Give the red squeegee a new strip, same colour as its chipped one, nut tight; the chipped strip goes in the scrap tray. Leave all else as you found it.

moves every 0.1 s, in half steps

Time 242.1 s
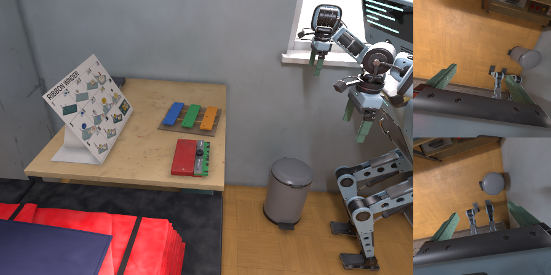C534 R621614562500600500509500600110e653580629 L612611436499600500509500600110e678576401

R500500500500500500460
R496500501500500500460
R487500502500500500460
R470500502500500500463
R452500504
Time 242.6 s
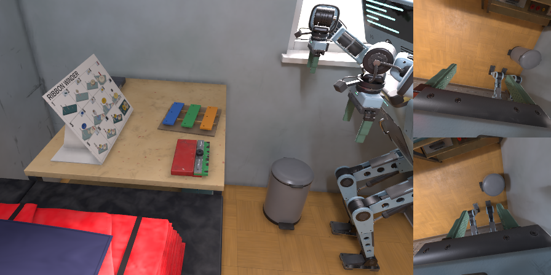C534 R617614562500600500509500600056e652581628 L612611436499600500509500600110e678575401

R441500505
R439500504
R450500503
R467500503
R482500502
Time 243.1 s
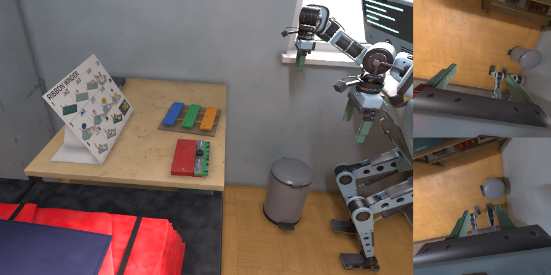C534 R604614563500600500509500600055e648583622 L612611436499600500509500600110e678575401

hold
hold
hold
B501501500
B504505500
B507511501
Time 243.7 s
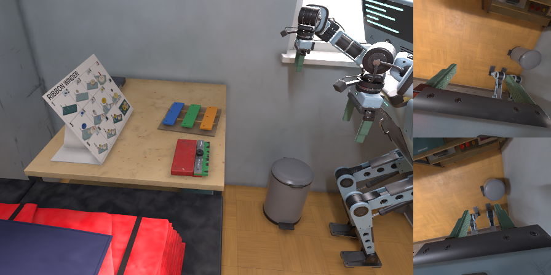C534 R603614562500600500509500600055e647583621 L611611436499600500509500600110e677575400

B511516501
B514521501
B517525501
B520529501
B522532501
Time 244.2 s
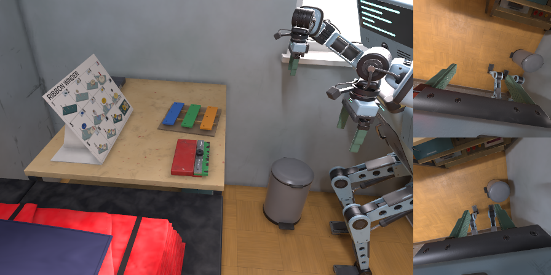C534 R593614549500600500508500600055e637583610 L602611423499600500509500600110e669575389

B523534502
B524536502
B525537502
B526537501
B525536502
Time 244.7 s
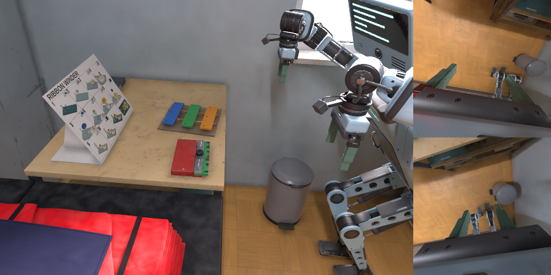C534 R577614530500600501508500600055e622583591 L587611403499600500508500600110e655575370

B524535502
B522533502
B520530501
B518526501
R501500503 B515522501
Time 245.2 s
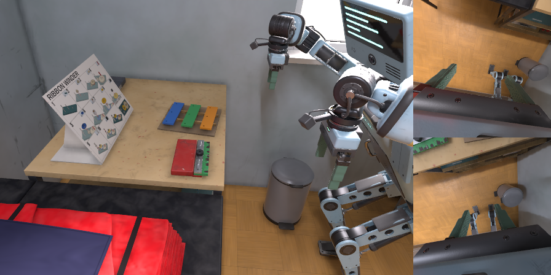C534 R565614514500600501507499600055e608583575 L575611387499600500507500600110e643576354

B512517501
B508512500
B505507500
hold
B504504500
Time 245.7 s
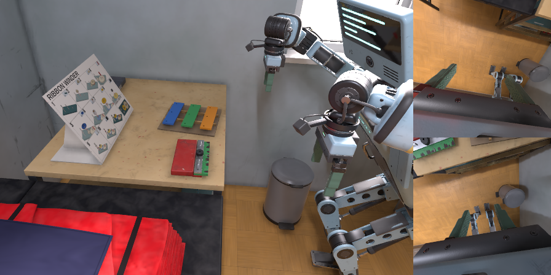C534 R561614509500600501507499600055e604583569 L572611383499600500507500600110e638576348

B508509501
B514516501
B518521501
B523526501
B526529502
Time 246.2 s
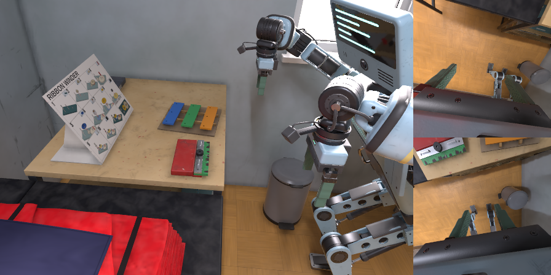C534 R551614500500600500506500600055e595583561 L563611373499600500507500600110e630576340

B529532502
B531534502
B532536502
B532537502
B532536502
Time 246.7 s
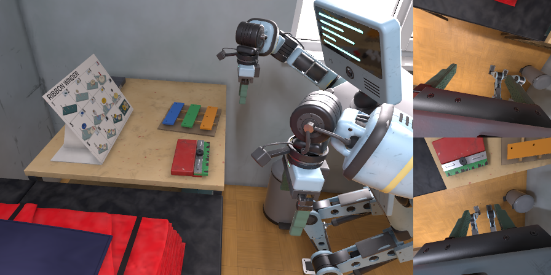C534 R533614481500600500506500600055e577583543 L545611354499600500506500600110e613576322

B531534502
B529532502
B526529502
B522526501
B518521501
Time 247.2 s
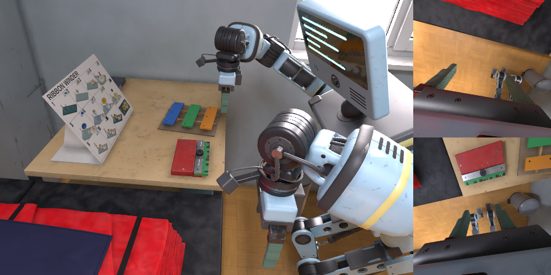C534 R517614465500600501505499600055e560583526 L530611338499600500506500600110e598576306

B514516501
B509510501
B504504500
hold
hold
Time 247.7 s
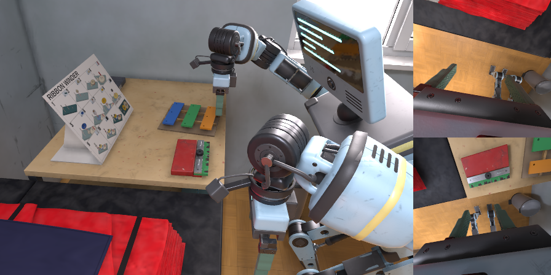C534 R514614461500600500505500600055e555583521 L527611335499600500505500600110e594576301

hold
hold
hold
hold
R497506503500516500500
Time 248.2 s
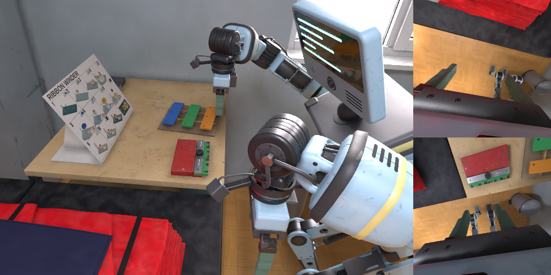C534 R514614461500600500506500600055e555583522 L527611335499600500505500600110e594575302

R494516504500534500500
R491524507500550500500
R488526509498560499500
R488526509498566499500
R488528509500566500500e504500508
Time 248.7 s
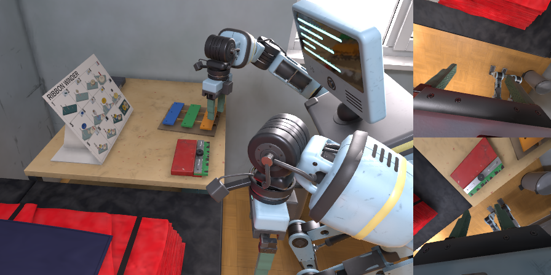C534 R511620463500600500555500584055e555585524 L527611335499600500505500600110e594576301

R488528509500564500500e502498505
R490528509500564500500e504500508
R490528509500566500500
R488528509500566500500
R488528509500566500500
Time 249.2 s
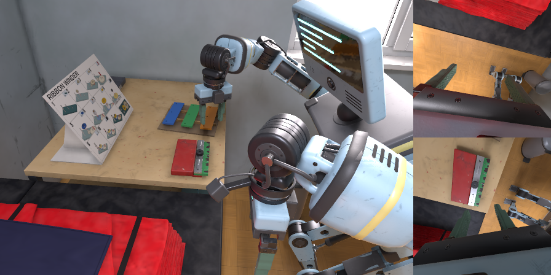C534 R508628466500600500593500537055e556585525 L527611335499600500505500600110e594576301

R488528509500564500500
R488528511500564500500
R488528509500566500500e503498503
R488528509500566500500e503496503
R488526509500564500500e501500503
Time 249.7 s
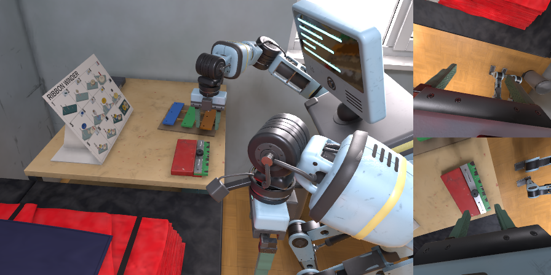C534 R505635468500600500598500478055e556586526 L527611335499600500505500600110e594575302

R488528509498564499500e499502502
R488528509500566500500
R488526509500566500500
R488528509500566500500
R488528511500566500500
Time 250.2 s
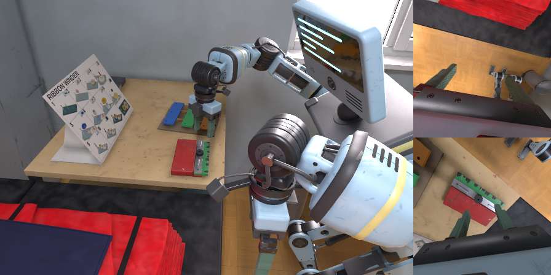C534 R502643471500600500567500426055e556587527 L527611335499600500505500600110e594575301

R488528511500564500500
R488528509500564500500
R488528509500566500500e501498498
R488528509500566500500
R488526509500564500500
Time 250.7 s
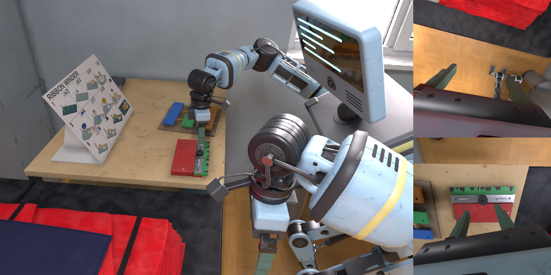C534 R499651473500600500513500401055e555587526 L527611335499600500505500600110e594575301

R491524507500554500500
R494518506500542500500
R497510503500524500500
hold
hold
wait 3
